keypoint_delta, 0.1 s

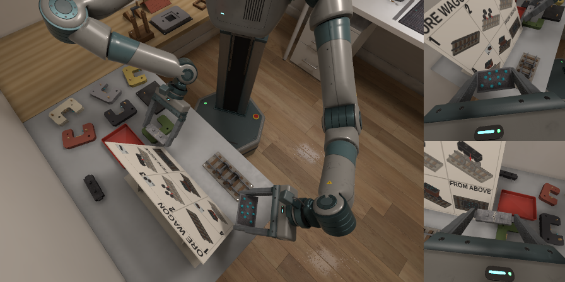R -188 728 385, -44 74 -51, -75 1 66, 113. L 106 676 100, -65 74 14, 21 0 98, 91. Base. Camera 832, 2 90 44, 100 -3 0

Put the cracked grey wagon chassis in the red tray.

R442500533501500504505499494 L500500500498500496501500506 B500500500
